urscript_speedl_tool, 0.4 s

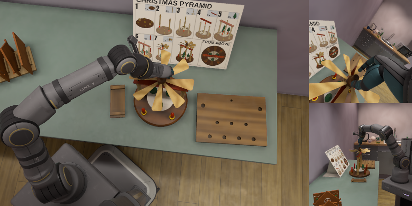R 18 881 348, 1 98 19, 99 2 -15, 18, tips 13 19 105, 13 62 105, 6 37 55. Base. Camera 1192, -1 96 27, 100 1 0

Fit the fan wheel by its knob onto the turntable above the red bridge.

speedl(in_tool([0.160, -0.066, -0.010, -0.03, 0.48, -0.02]), a=5)
rq_move(162)
set_thumb([0.000, 0.000, 0.000])
set_index([0.000, 0.000, 0.000])
set_middle([0.000, -0.004, 0.011])
set_base([0.000, 0.000, 0.000])
